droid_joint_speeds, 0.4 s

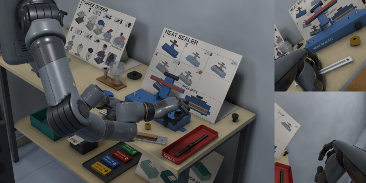R joints -5 58 -44 101 -70 -49 127, 520 -289 167, 70 -11 -71, 70 -10 71, 6, tips 17 30 107, 25 62 109, 6 44 75, -13 41 66. L joints 5 10 -70 80 -35 -86 115, 389 13 -1, 13 4 -99, -79 -59 -12, 2, tips 17 -31 106, 25 -56 108, 6 -44 71, -13 -40 63. Torso joints 796. Base. Camera -170 -1378 1001, 37 79 -50, 91 -41 2

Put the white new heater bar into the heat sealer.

[-0.01, 0.01, 0.00, 0.01, 0.00, 0.00, 0.01, 0.93, 0.000, 0.000, 0.000, 0.000, 0.000, 0.000, 0.000, 0.000, 0.000, 0.000, 0.000, 0.000, -0.01, 0.02, 0.01, 0.08, -0.01, -0.04, -0.04, 1.00, 0.000, -0.002, -0.001, 0.000, 0.000, 0.000, 0.000, 0.000, -0.008, 0.000, -0.001, -0.008, 0.000, 0.000, 0.000, 0.000]
